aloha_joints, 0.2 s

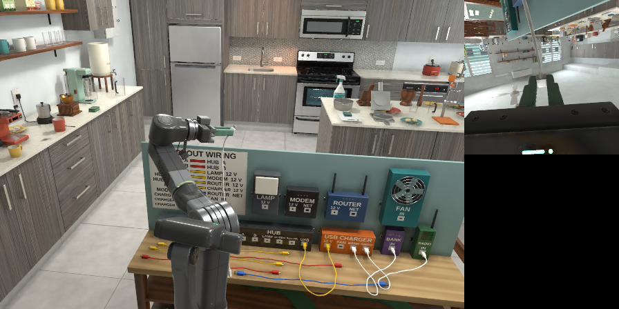R joints -39 3 66 -82 98 70, 423 -3 591, 55 -82 -17, 83 56 0, 16. Torso joints 313. Base. Camera -667 -145 983, 91 11 -40, 12 -99 2
[-0.674, 0.046, 1.156, -1.440, 1.707, 1.219, 0.14, 0.313, 0.000, 0.000, 0.000]

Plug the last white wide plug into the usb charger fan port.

[-0.675, 0.046, 1.155, -1.440, 1.708, 1.219, 0.00, 0.313, 0.000, -0.006, 0.000]
